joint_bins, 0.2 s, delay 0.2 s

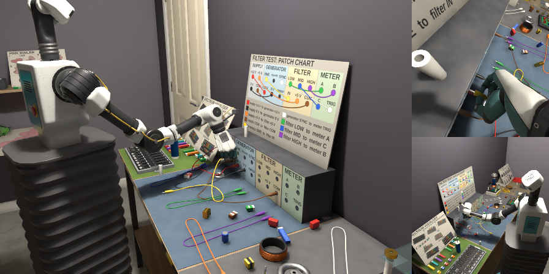R joints 39 2 63 -20 -94 115, 596 -315 96, 40 20 -89, -32 -88 -35, 1, tips 18 35 106, 19 56 108, 6 45 62, -10 43 55, -22 42 50. Torso joints 446. Base. Camera -386 -1209 637, 64 70 -32, 73 -69 -3

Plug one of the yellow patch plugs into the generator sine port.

131 129 124 129 128 126 0 128 128 128 128 128 128 128 128 128 128 128 128 128 128 128 128 128 128 128
